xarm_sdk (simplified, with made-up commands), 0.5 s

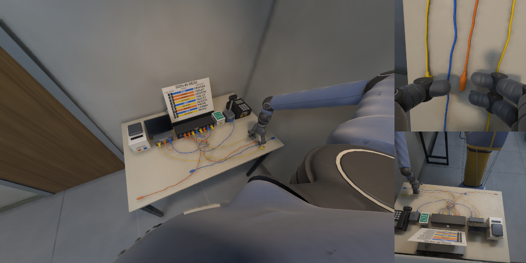R 496 -704 41, -10 -5 -99, 99 6 -11, 26, tips 0 -25 159, 15 24 160, -15 23 160. Base. Camera 123 -40 938, 57 -23 -79, -38 -92 -1
arm.set_servo_cartesian([496.3, -703.6, 41.0, -173.9, 2.2, 93.8])
arm.set_gripper_position(144)
arm.move_thumb(0.0, -24.9, 159.0)
arm.move_index(15.2, 23.5, 160.1)
arm.move_middle(-15.2, 23.2, 160.3)
base.move(0.0, 0.0, 0.0)

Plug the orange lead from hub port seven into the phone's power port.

arm.set_servo_cartesian([495.7, -698.9, 2.7, -174.0, 2.4, 94.6])
arm.move_thumb(0.0, -24.9, 158.9)
arm.move_index(15.2, 23.6, 160.0)
arm.move_middle(-15.2, 23.3, 160.2)
